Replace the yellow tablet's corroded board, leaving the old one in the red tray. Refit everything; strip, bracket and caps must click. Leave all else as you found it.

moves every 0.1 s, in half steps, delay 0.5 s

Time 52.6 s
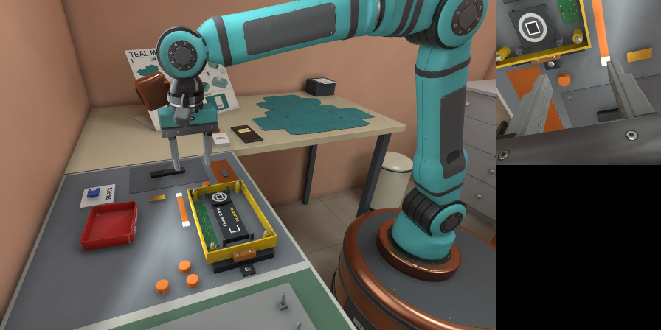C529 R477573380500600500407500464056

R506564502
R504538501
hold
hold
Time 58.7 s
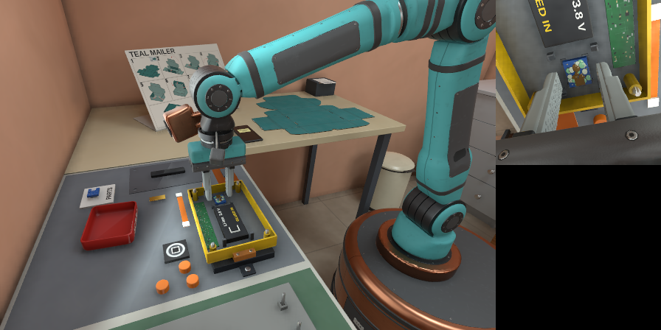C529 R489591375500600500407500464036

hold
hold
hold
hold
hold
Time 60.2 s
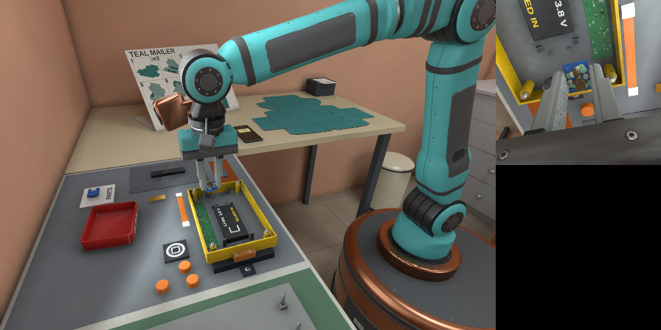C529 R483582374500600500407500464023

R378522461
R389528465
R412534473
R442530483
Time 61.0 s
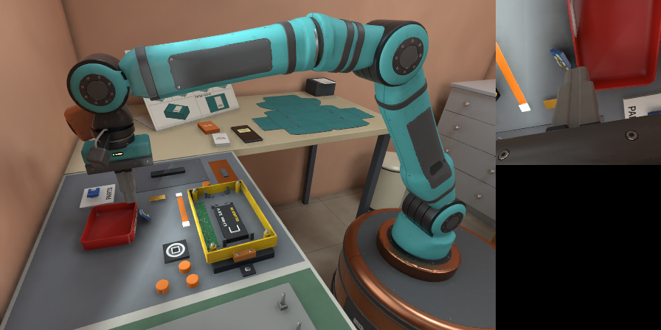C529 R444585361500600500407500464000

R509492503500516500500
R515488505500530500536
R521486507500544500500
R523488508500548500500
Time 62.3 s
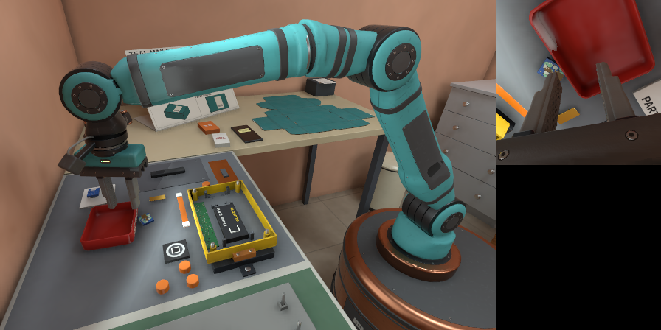C529 R443587361500600500400500503036

R523500508500550500500
R523504508500550500500
R523504508500550500500
R523506508500548500500
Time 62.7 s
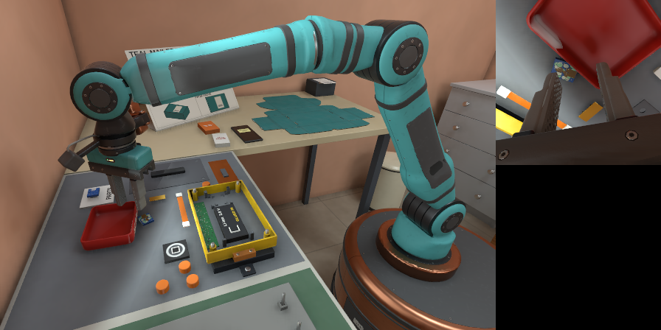C529 R447588362500600500405500530036

R521510507500546500500
R515508505500532500500
hold
hold
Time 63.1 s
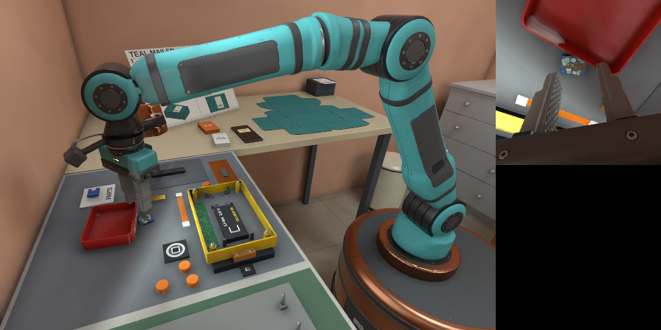C529 R450588363500600500416500554036

hold
hold
hold
hold
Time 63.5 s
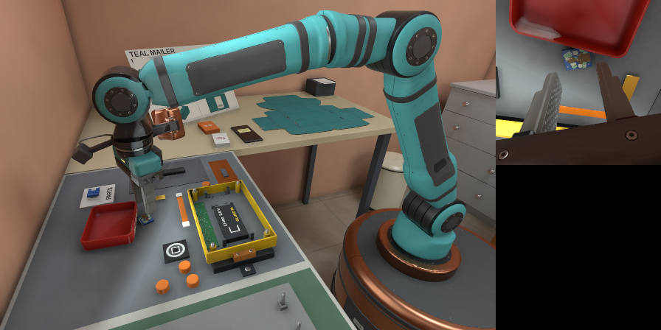C529 R453590364499600500432500574036

R502514501
R502530501
R502540501
R502536501
R502524501
R502512501
R502504501
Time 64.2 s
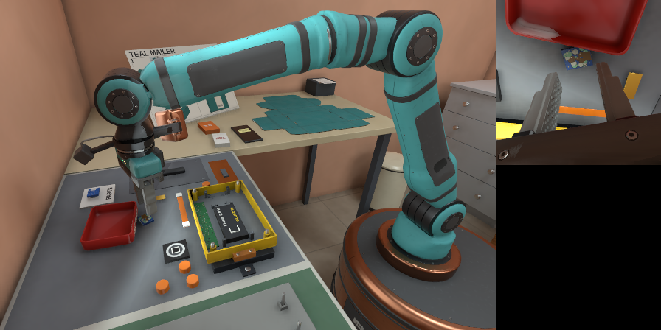C529 R453590364500600500434500575036

hold
R502498501500502500464
hold
hold
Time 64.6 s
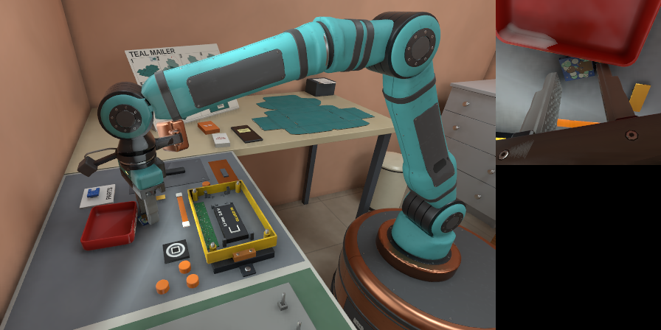C529 R453597364500600500434500575036

R502496501500500500500
hold
hold
hold
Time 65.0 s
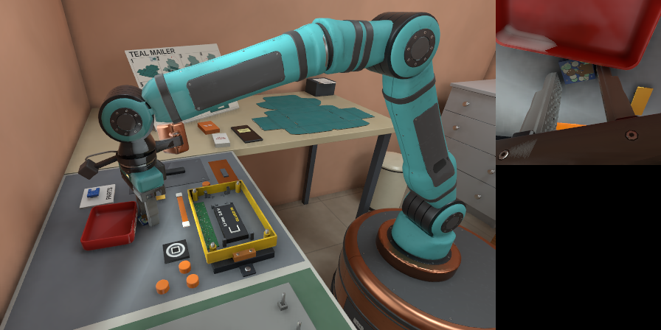C529 R453598364500600500434500575030

hold
R503496503
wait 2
R506488502
R508480503
R509466503
R508456503
R504450501
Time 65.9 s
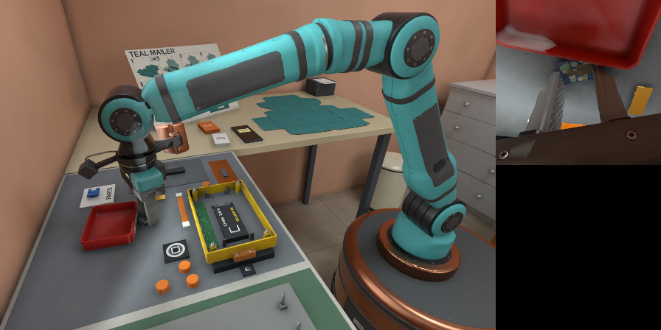C529 R453598364500600500435500576029

R496448499500498500500
R483456494500488500500
R470468488500474500500
R452482480500462500500
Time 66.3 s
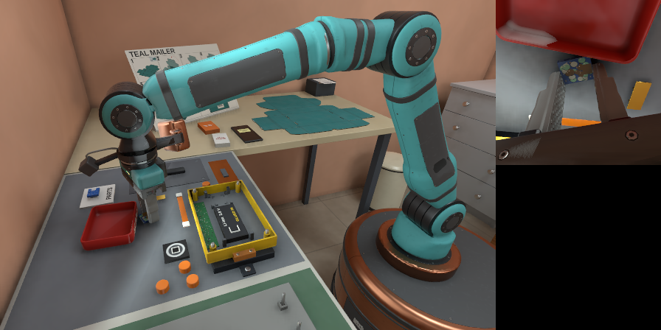C529 R454596364500600500435500576029

R442494472500456500500
R436504470500454500500
R440510472497454501500
R451512477497458501500
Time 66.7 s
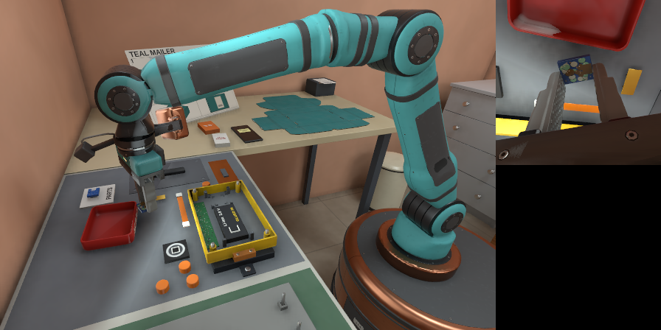C529 R453588364500600500434500575029

R463512484497466501500
R478508491499478502500
hold
hold
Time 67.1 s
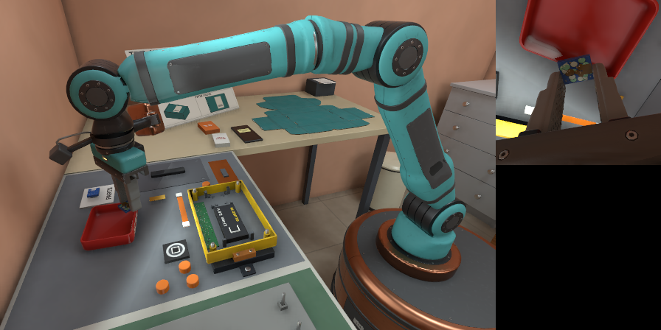C529 R445587360500600500419500559029

hold
hold
R504512501
R504526501
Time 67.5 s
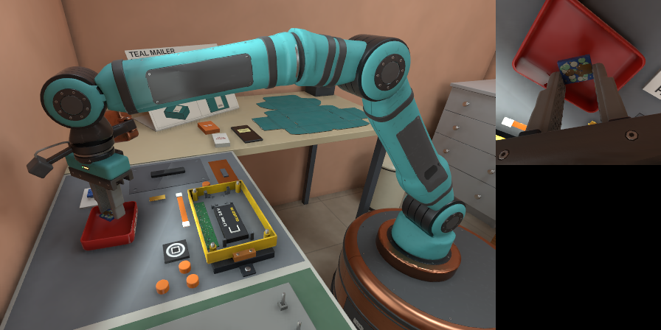C529 R438589357500600500409500541029

R504536501
R501532503
R501524503
R501514503
R502506501
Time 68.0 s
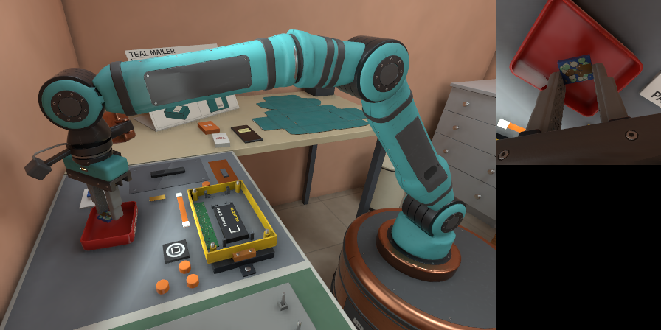C529 R437590356500600500408500539029

hold
hold
hold
R502496501500500500510
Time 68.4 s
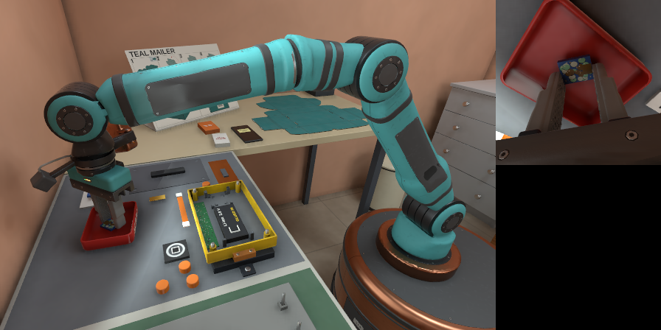C529 R437596356500600500408500539029

R502496501500500500509
hold
hold
R501482504500498500500
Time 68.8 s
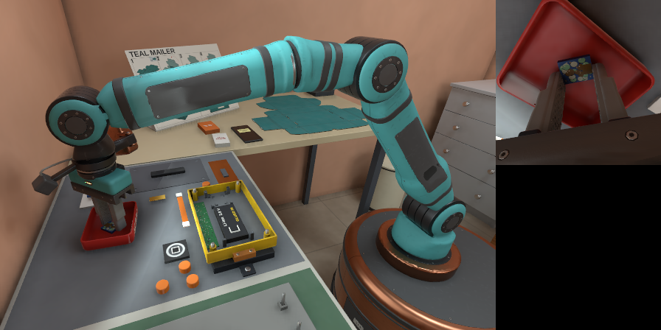C529 R437597356500600500408500539029

R494456511500492500500
R485442520500482500500
R473448535500472500500
R464468545500462500500
R458486551500458500500
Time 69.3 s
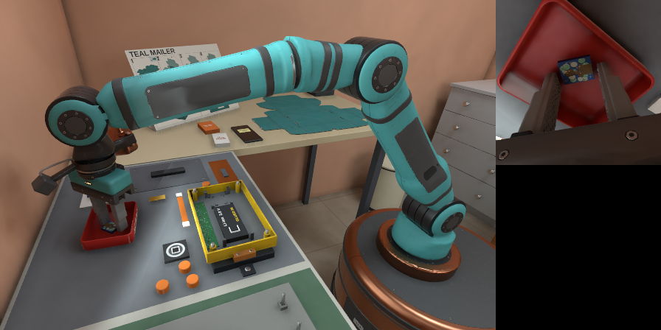C529 R437597356500600500408500539038

R455494553500456500500
R454498554500456500500
R456498555499454502500
R457498553499454502500
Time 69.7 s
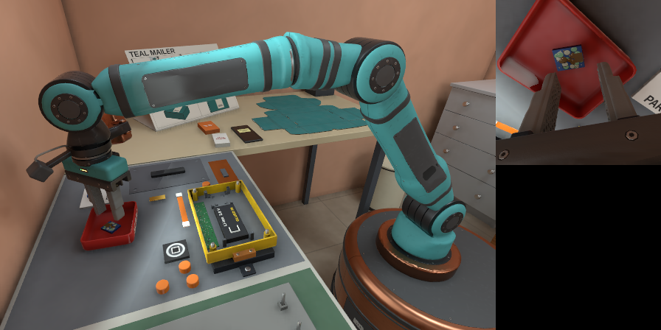C529 R435590359500600500405500532038

R457500553499454502500
R455500553500456500500
R456502551500456500500
R460504550500460500500
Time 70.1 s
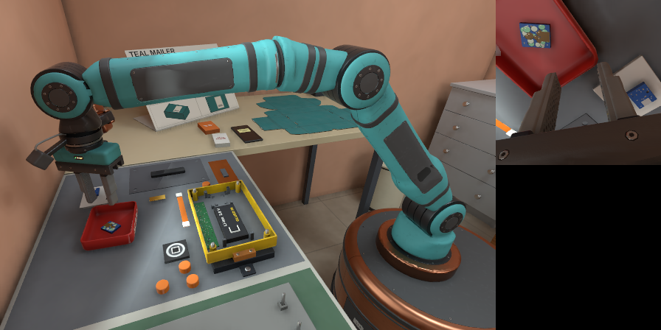C529 R428589367501600500400501509038

R470504540500468500500
R484502524499480502500
hold
hold
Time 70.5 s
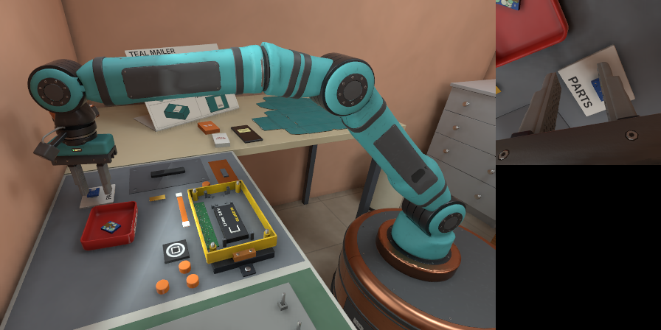C529 R421589375500600500401500484038

R501496503
hold
hold
R502506501
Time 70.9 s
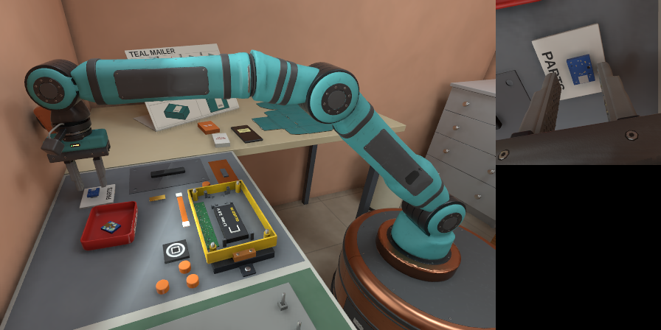C529 R415590381501600500406501465038

R503514499
R503520499
R503518499
R503512499
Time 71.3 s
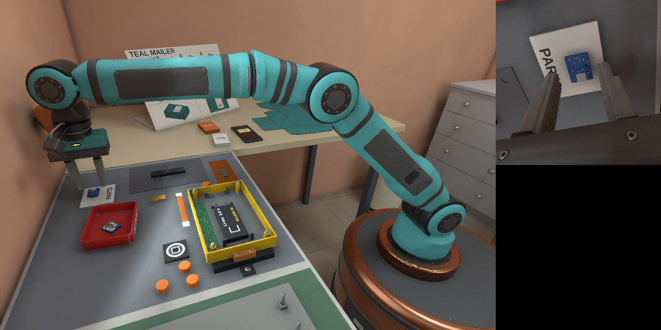C529 R414590382500600500407500464038

R502506501
hold
hold
R502496501500500500462
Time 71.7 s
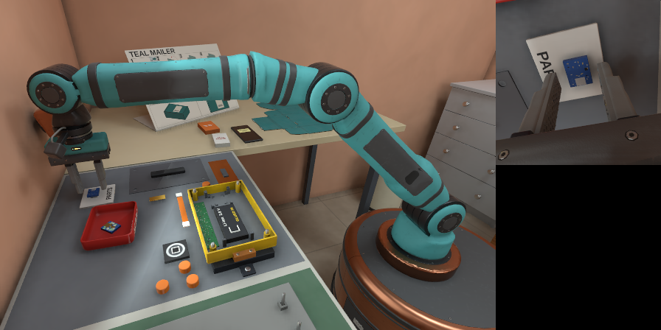C529 R414593382500600500407500464038

hold
hold
hold
hold
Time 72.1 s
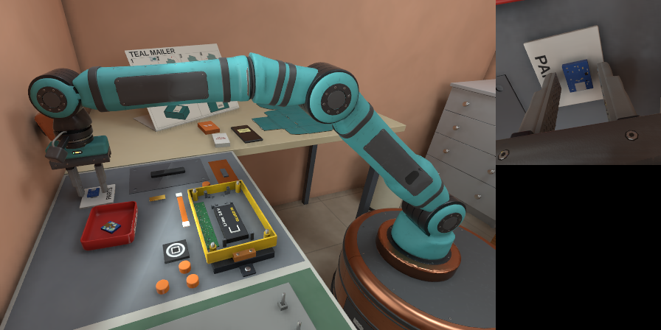C529 R414595381500600500407500464038

hold
R516472501
R534450499
R569434496
R599434493
R623448490
R634456490
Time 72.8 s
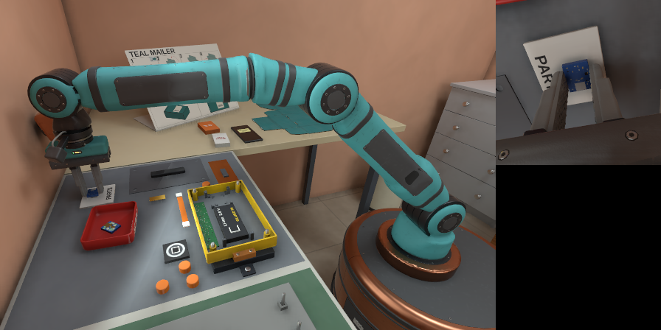C529 R414595381500600500407500464023

R640466490
R640474490
R642478490
R642482490
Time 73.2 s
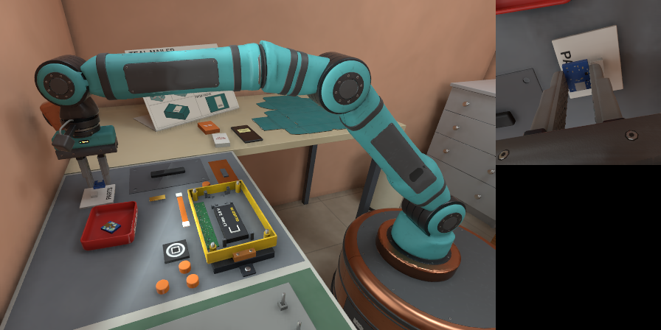C529 R422587381500600500407500464023

R642484490
R642488490
R642492490
R639500489
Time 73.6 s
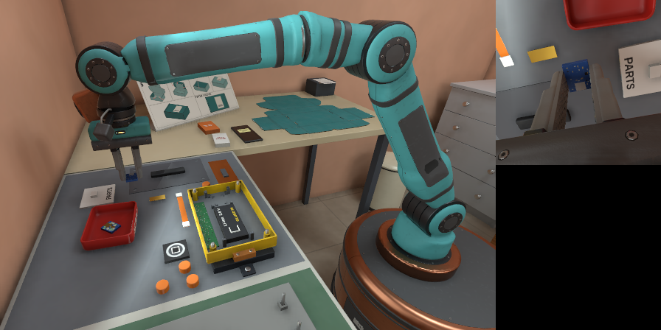C529 R443581379500600500407500464023

R621524490
R599550493
R566566497
R539564498
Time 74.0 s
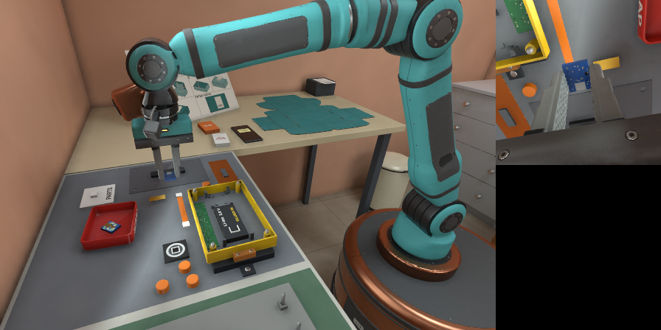C529 R465579378500600500407500464023

R519544500
hold
hold
hold
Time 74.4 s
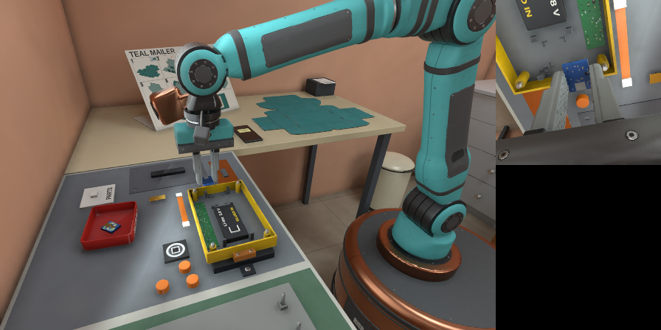C529 R483581376499600500407500464023

hold
R500500500
R499504502
R499508502
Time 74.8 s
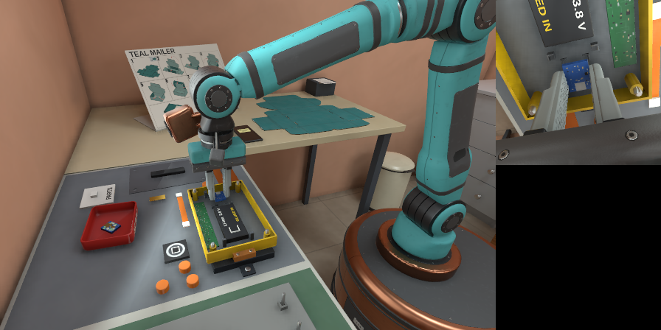C529 R490591376500600500407500464023

R501508503
hold
hold
hold
hold
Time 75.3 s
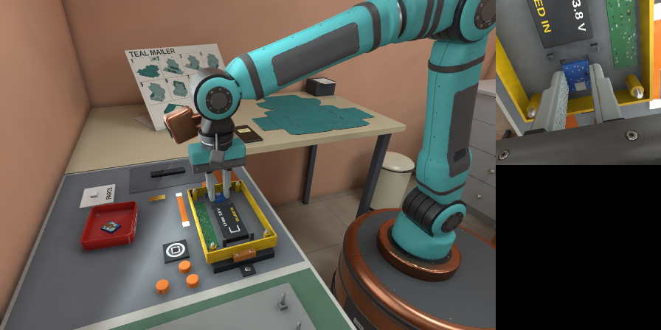C529 R489592376500600500407500464023

R502498501500500500515
hold
hold
hold
R503482499
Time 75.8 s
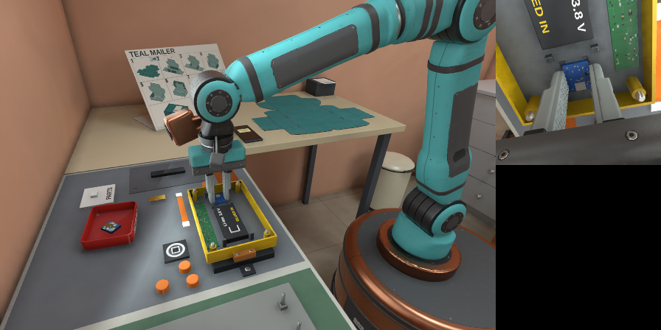C529 R489593376500600500407500464023

R500456494
R492428480
R482408458
R470416433500500500518
R457442408
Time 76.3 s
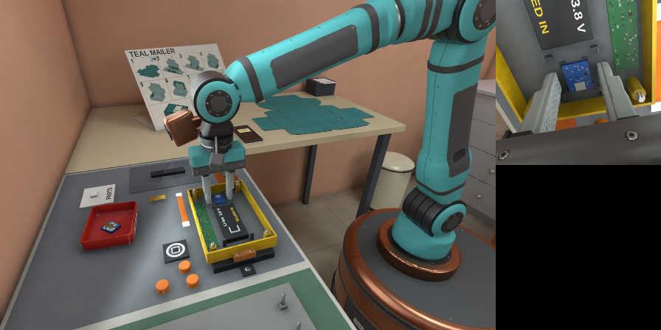C529 R489593376500600500407500464038

R449470393
R444488382
R446500383
R448510390
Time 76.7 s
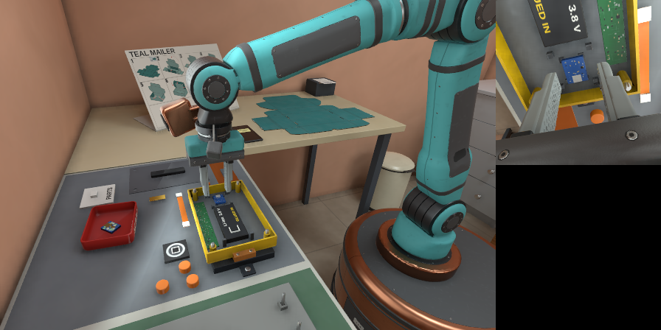C529 R488585373500600500407500464038

R460532411
R475562443
R489578471
R497578491
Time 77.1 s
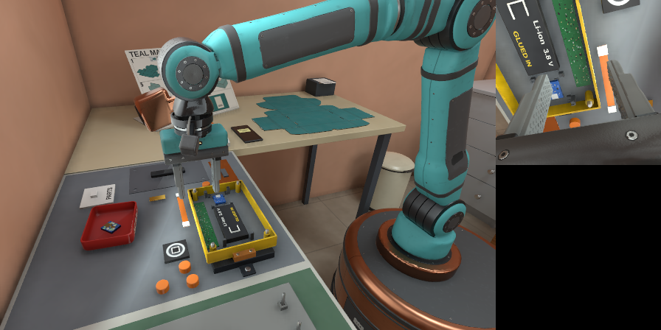C529 R481578358500600501407501464056

R501558498
hold
hold
hold
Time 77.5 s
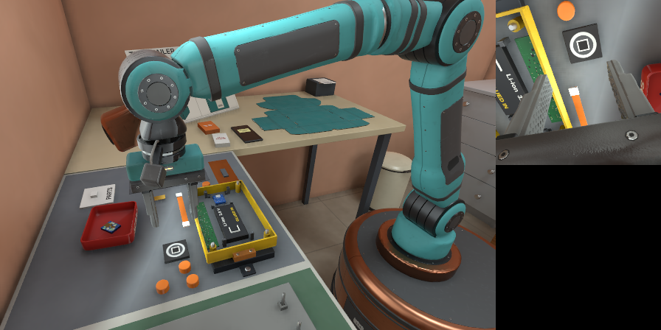C529 R473582342500600501407501464056

hold
R502508501
R502518501
R502524501
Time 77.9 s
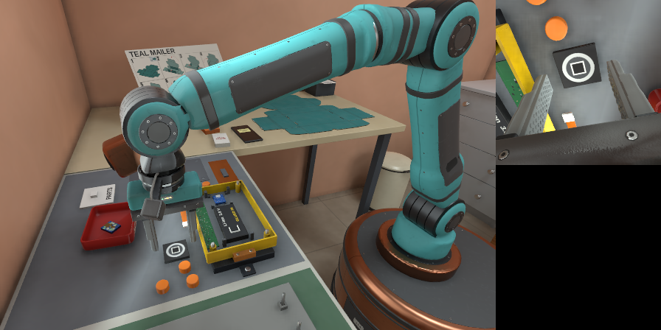C529 R473592341500600500407500464056

R502520501
R502512501
R502506501
hold
hold
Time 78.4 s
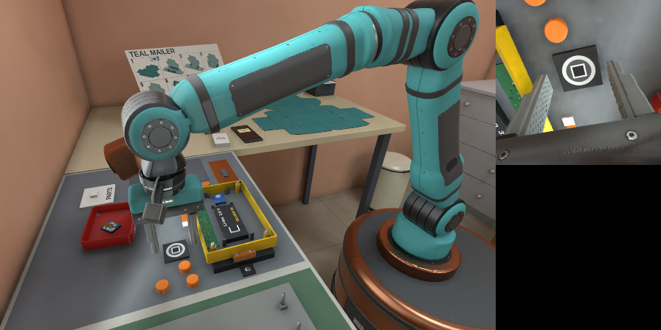C529 R473594341500600500407500464056

R502498501500500500460
R502496501500500500460
R502496501500500500460
R502496501500500500490
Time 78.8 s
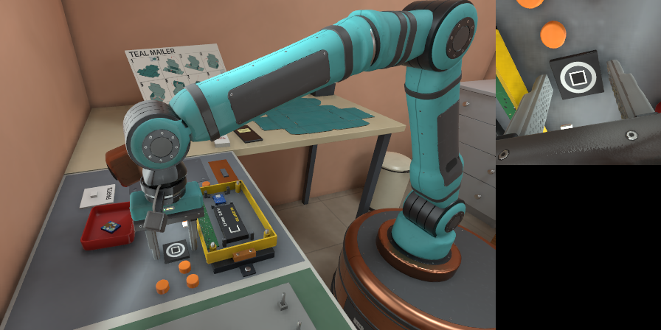C529 R473598341500600500407500464056

R502498501500500500490
R501498503500500500490
hold
hold
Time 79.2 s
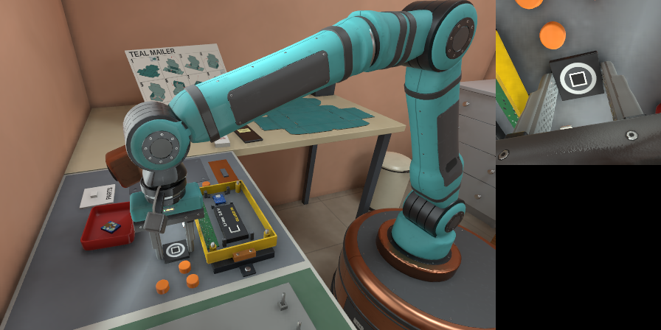C529 R473598341500600500407500464043

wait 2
R503466503
R508434509
R516402527
R527396547
R541420579
R554454604
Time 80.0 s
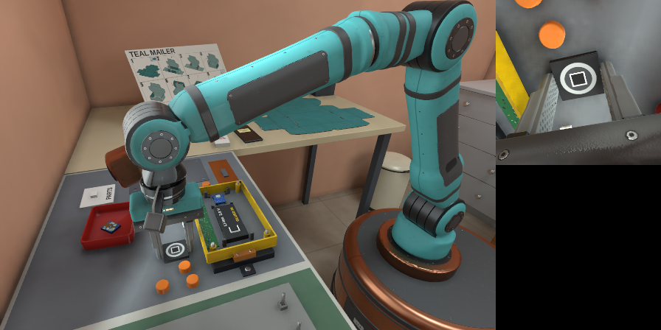C529 R473598341500600500407500464043

R563482620500500500500
R565496627
R560512617
R553528602
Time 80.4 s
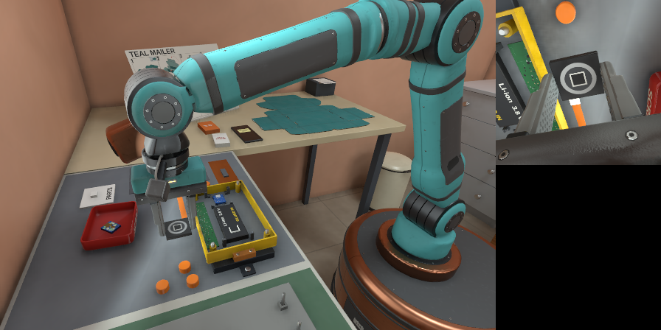C529 R475585345500600500407500464043

R537544571
R523552544
R512540521
hold
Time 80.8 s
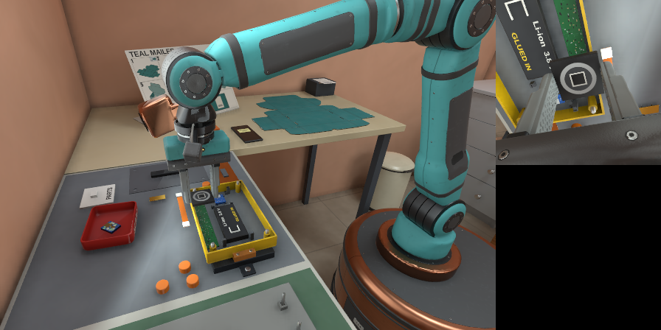C529 R484581363500600500407500464043

hold
hold
hold
R502500501
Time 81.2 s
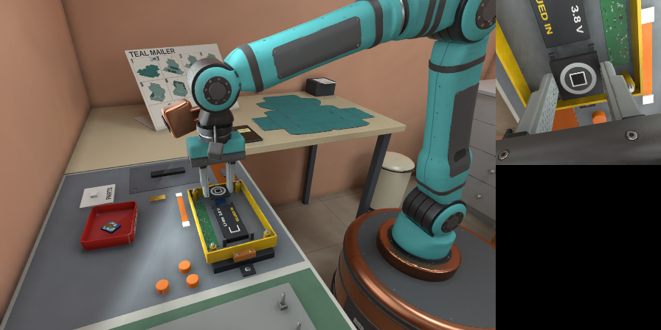C529 R489588375500600500407500464043

R502504501
R502508501
R502508501
R502506501
hold
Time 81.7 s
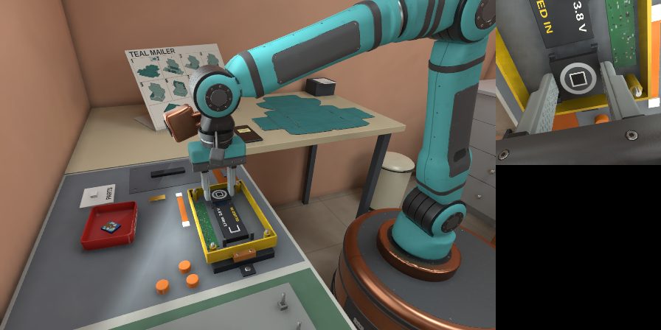C529 R490590375500600500407500464043

hold
hold
hold
R502498501500500500513
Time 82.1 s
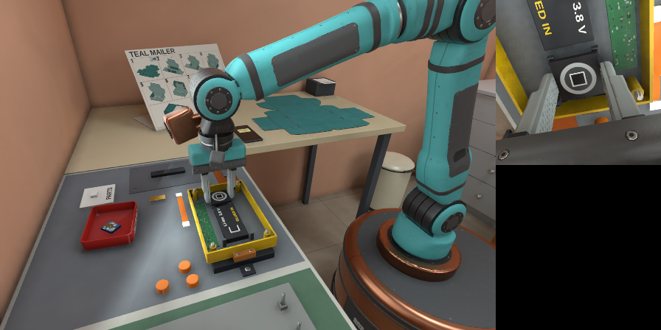C529 R490592375500600500407500464043

hold
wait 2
R502494501
R502482501
R502462501
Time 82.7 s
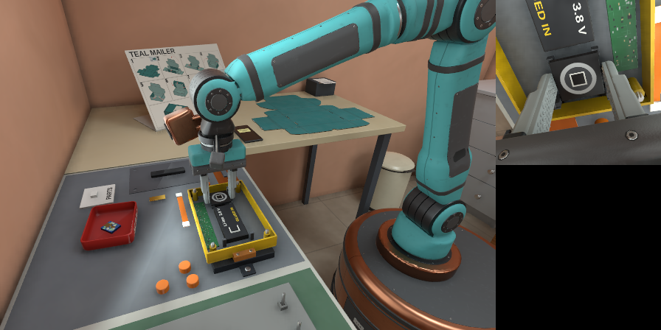C529 R490592375500600500407500464055

R499430502
R489406507
R460414518
R428440533500500500472
R399486542
R389524547
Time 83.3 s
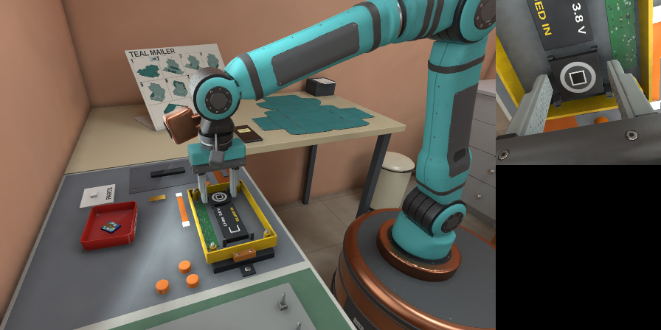C529 R490591375501600500407501464056

R399556544
R417574535
R443576525
R468568515499500502500
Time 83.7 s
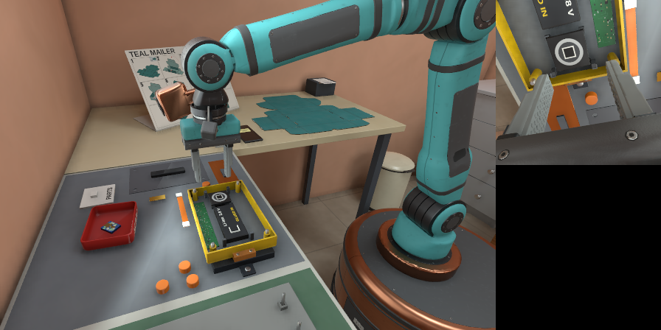C529 R485578377500600500407500464043

R487544508
hold
hold
hold
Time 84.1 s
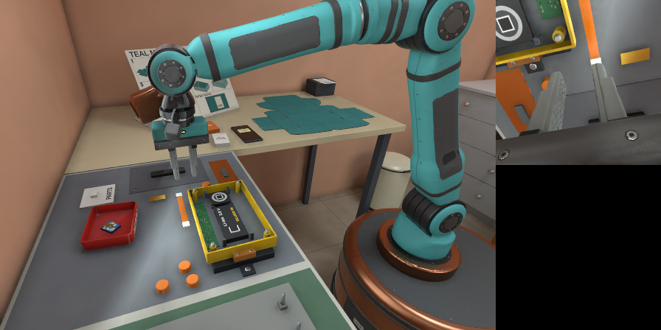C529 R468584384501600500407501464028

hold
R502506501
R502516501
R502522501
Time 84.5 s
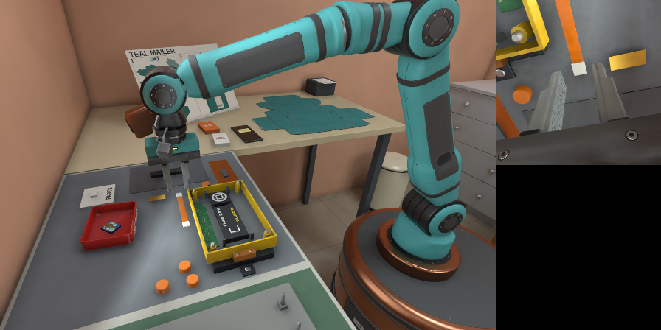C529 R464593385501600500407500464028

R502520501
R502514501
hold
hold
hold
